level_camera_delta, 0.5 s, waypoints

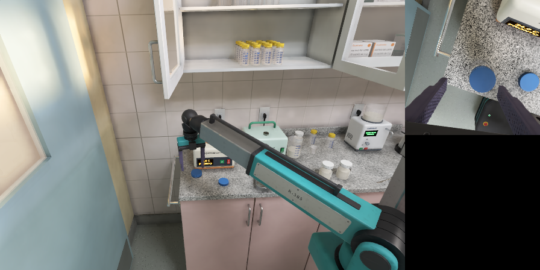R -66 663 902, 0 100 -1, 97 0 24, 92. Camera 804, -1 47 88, 100 2 0

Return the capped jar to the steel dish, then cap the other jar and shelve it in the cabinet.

R513503525501490499500
